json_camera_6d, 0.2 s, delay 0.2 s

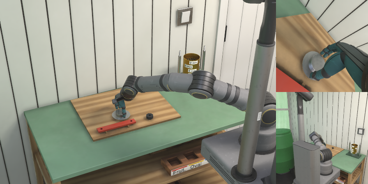R -75 83 1865, 1 85 53, -40 -48 78, 60, tips 12 4 105, 18 76 105, 3 76 105. Base. Camera 1096, -1 -85 -53
{"arm": {"position": [-0.075, 0.083, 1.865], "rotation": [-0.916, 0.217, -0.337, -0.401, -0.484, 0.778], "gripper": 0.060, "thumb": [0.012, 0.004, 0.105], "index": [0.018, 0.076, 0.105], "middle": [0.003, 0.076, 0.105]}, "base": [0.000, 0.000, 0.000]}

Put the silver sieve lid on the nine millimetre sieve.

{"arm": {"position": [-0.075, 0.085, 1.866], "rotation": [-0.916, 0.217, -0.338, -0.401, -0.484, 0.778], "gripper": 0.037, "thumb": [0.012, 0.015, 0.105], "index": [0.018, 0.064, 0.105], "middle": [0.003, 0.062, 0.105]}, "base": [0.000, 0.000, 0.000]}
